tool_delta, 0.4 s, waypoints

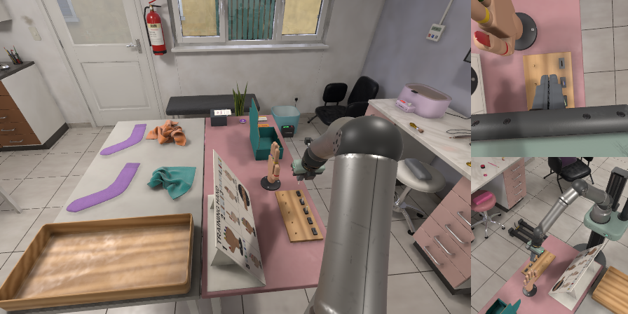R 266 638 677, -4 92 39, 100 1 9, 0. Camera 794, 0 62 79, 100 0 0

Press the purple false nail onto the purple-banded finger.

R640470472502500501500
